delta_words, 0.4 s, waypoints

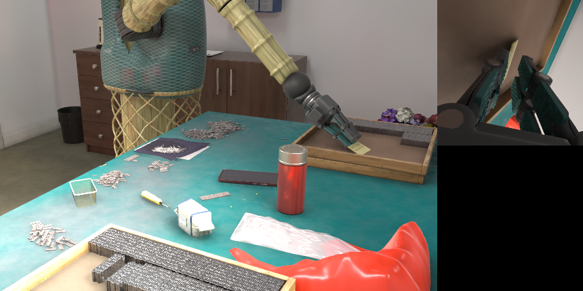R 386 425 1307, 62 57 -54, 43 -82 -37, 16. Camera 495, 0 32 95, 100 0 0

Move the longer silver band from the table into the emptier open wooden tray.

R left 21 up 10 away 11 tipaway 2 cw 1 tipleft 1
